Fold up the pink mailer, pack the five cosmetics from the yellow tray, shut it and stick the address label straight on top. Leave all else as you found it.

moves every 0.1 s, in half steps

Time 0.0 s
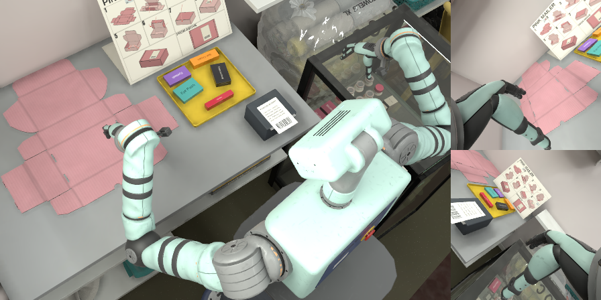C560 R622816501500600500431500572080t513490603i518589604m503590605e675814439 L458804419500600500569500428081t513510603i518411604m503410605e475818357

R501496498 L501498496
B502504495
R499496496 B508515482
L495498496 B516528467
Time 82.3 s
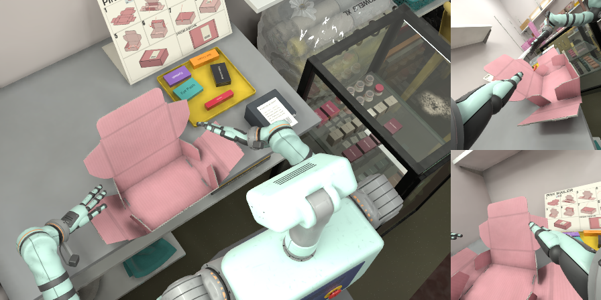C560 R515833435429552453442495581024t546587562i522620581m504629586e615850405 L435839381523593528463535414024t546413563i522381584m503372586e455835298

L457514489531498508500
hold
L499498497
hold
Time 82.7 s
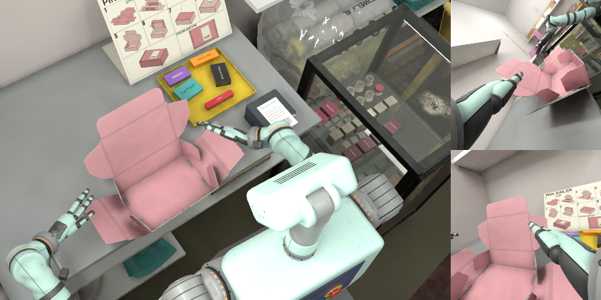C560 R515834435429552453443495582024t546587562i522620581m504629586e615850405 L429841380520589541463545419024t546413563i522381584m503372586e459839299

L503496499500500500500
hold
R504498499 L503498499
R507498498
hold
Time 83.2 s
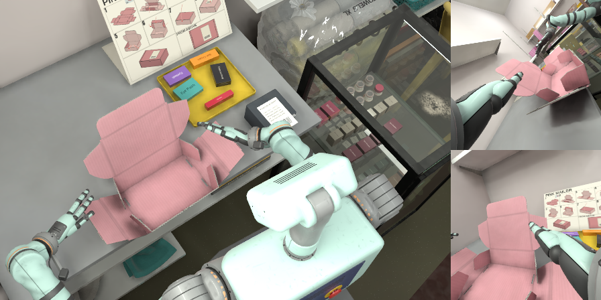C560 R516834435429552453443495582024t546587562i522620581m504629586e616851404 L429841380520589541463545419024t546413563i522381584m503372586e459838299

hold
hold
Lt503501500i500500499
Lt518515506i499500499m500502501
Lt525542520i498502502m500506504
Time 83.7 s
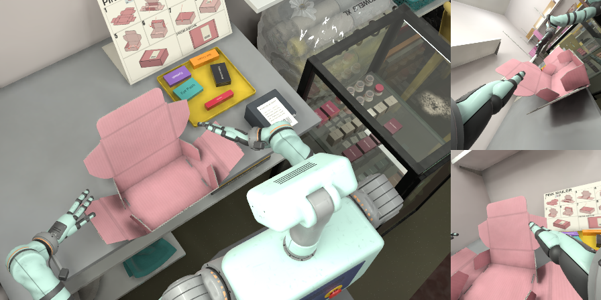C560 R516834435429552453443495582024t546587562i522620581m504629586e616851404 L429841380520589541463545419028t555419566i522383586m503373587e459838299

Lt511571531i497504502m500510503
Lt476589529i497506503m500514503
Lt444581513m500509501
Lt450555498
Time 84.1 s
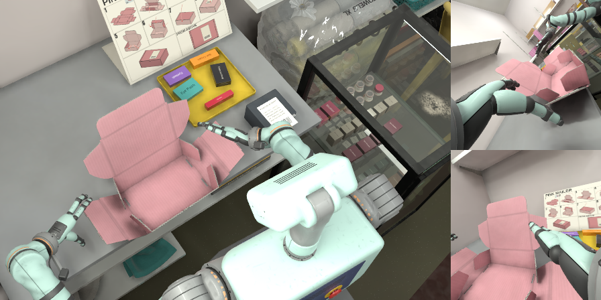C560 R516834435429552453443495582024t546587562i522620581m504629586e616851404 L429841380520589541463545419081t545502600i518390591m503386591e459838299

Lt469528491m500503500
Lt488513492
Rt502499501i500500501
Rt517486506i499498503m500499501
